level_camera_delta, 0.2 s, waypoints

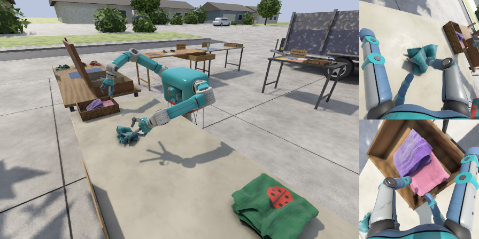R -611 494 1343, -32 92 -23, 76 39 52, 41, tips 0 -28 124, 96 0 109, 0 27 124, -92 0 112. L -252 518 812, -76 56 33, -51 -83 21, 40, tips 0 27 123, 95 0 110, 0 -27 123, -96 0 108. Base. Camera 640, 0 49 87, 100 1 0

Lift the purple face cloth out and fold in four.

R487509494500500499518t500491500i500500500m500510500r496500496 L500500500t500500500i502500498m500500500r500500500 B500500500
